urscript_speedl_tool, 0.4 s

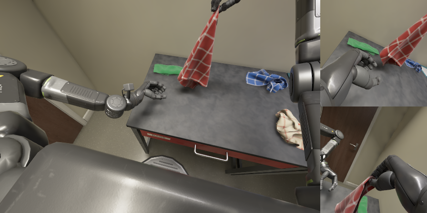R 178 163 463, -56 83 -3, -80 -53 28, 0, tips 14 38 125, 17 50 125, 4 50 127, -13 47 122, -28 49 109. L 14 439 342, 91 40 6, 7 0 -100, 30, tips 15 -24 125, 21 -69 125, 4 -69 126, -13 -69 122, -28 -72 109. Base. Head 14 58. Camera 1410, 0 86 52, 100 0 0

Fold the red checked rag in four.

speedl(in_tool([-0.016, -0.033, 0.053, 0.04, 0.00, 0.04]), a=5) # right
rq_move(255) # right
set_thumb([0.000, 0.000, 0.000]) # right
set_index([0.000, 0.000, 0.000]) # right
set_middle([0.000, 0.000, 0.000]) # right
set_ring([0.000, 0.000, 0.000]) # right
set_little([0.000, 0.000, 0.000]) # right
speedl(in_tool([-0.029, -0.024, -0.015, -0.13, 0.00, 0.05]), a=5) # left
rq_move(176) # left
set_thumb([0.000, 0.000, 0.000]) # left
set_index([0.000, 0.000, 0.000]) # left
set_middle([0.000, 0.000, 0.000]) # left
set_ring([0.000, 0.000, 0.000]) # left
set_little([0.000, 0.000, 0.000]) # left
set_base([0.000, 0.000, 0.000])
set_head([0.00, 0.00])
